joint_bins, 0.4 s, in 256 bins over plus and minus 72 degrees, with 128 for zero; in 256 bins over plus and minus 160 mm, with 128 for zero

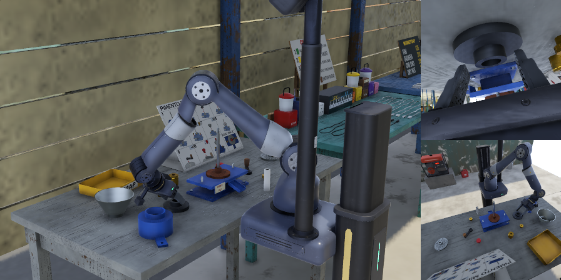R joints -35 59 80 -40 72 -37, 481 129 40, 7 -70 -71, 99 10 0, 62. Torso joints 520. Base. Camera -799 1441 817, 62 -73 -29, -77 -64 -1

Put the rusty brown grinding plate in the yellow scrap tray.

129 119 132 129 132 124 117 128 128 128 128
